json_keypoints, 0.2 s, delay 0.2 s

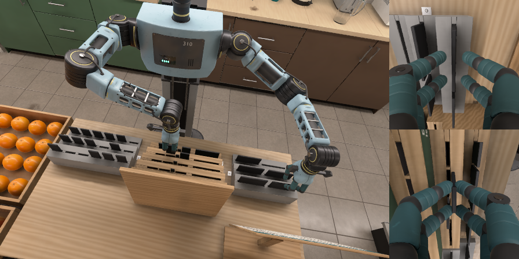R 399 14 968, 0 0 -100, -100 6 0, 0, tips 19 -8 131, 19 8 131, -19 8 130, -19 -9 130. L 508 499 975, 0 0 -100, 100 -7 0, 19, tips 19 18 131, 19 -17 131, -19 -17 131, -19 18 131. Base. Camera 858 76 1754, -58 3 -82, -8 99 9
{"right": {"points": [399.7, 13.7, 1087.5, 409.3, 12.9, 967.5, 389.2, 14.1, 967.6], "thumb": [18.6, -8.2, 130.6], "index": [18.6, 8.2, 131.2], "middle": [-18.6, 8.0, 130.2], "ring": [-18.6, -8.7, 130.0]}, "left": {"points": [507.8, 498.2, 1095.3, 526.9, 497.5, 975.2, 488.2, 500.1, 975.3], "thumb": [18.6, 17.6, 130.7], "index": [18.6, -17.5, 131.1], "middle": [-18.6, -17.4, 131.2], "ring": [-18.6, 17.6, 131.0]}, "base": [0.0, 0.0, 0.000]}

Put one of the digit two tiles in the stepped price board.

{"right": {"points": [405.0, 13.8, 1086.6, 413.4, 13.1, 966.5, 393.4, 14.3, 966.8], "thumb": [18.6, 4.9, 124.2], "index": [18.6, -11.5, 120.2], "middle": [-18.6, -8.6, 121.3], "ring": [-18.6, 8.7, 121.1]}, "left": {"points": [507.8, 498.3, 1095.1, 527.1, 497.6, 975.1, 488.1, 500.3, 975.2], "thumb": [18.6, 17.9, 130.5], "index": [18.6, -17.7, 130.9], "middle": [-18.6, -18.1, 131.0], "ring": [-18.6, 18.0, 130.4]}}
